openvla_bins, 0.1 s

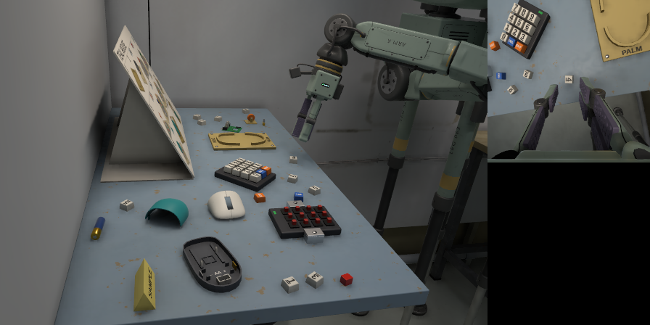R 145 -72 971, -33 92 21, 1 -22 97, 35. Base. Camera 396, 7 -91 -41

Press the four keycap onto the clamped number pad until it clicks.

128 128 128 128 128 128 75 128 128 128
